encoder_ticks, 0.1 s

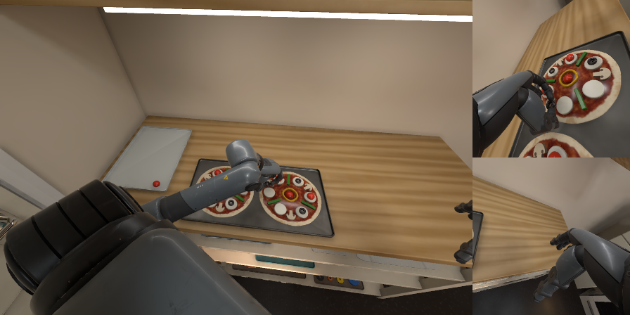R joints 36 85 -20 125 -113 80 -125, 488 -224 1094, 0 0 -100, 99 -12 0, 96, tips 17 -13 122, 29 106 123, 6 107 125, -18 107 121. L joints -5 34 -20 131 23 -73 14, 471 186 899, 0 0 -100, -92 39 0, 7, tips 17 -29 107, 25 -61 109, 6 -44 69, -13 -41 62. Torso joints 698. Base. Head 38 48. Camera 112 49 1451, 53 41 -74, 62 -79 0
2455,3011,1817,3469,759,2962,624,96,17,-13,122,29,106,123,6,107,125,-18,107,121,1995,2440,1817,3533,2315,1217,2206,7,17,-29,107,25,-61,109,6,-44,69,-13,-41,62,698,0,0,2048,2480,2593

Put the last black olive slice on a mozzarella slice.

2455,3011,1817,3469,759,2962,624,96,17,-13,122,29,106,124,6,107,125,-18,107,121,1995,2435,1796,3530,2309,1231,2199,5,17,-30,106,25,-59,108,6,-44,69,-13,-41,62,698,0,0,2048,2479,2593
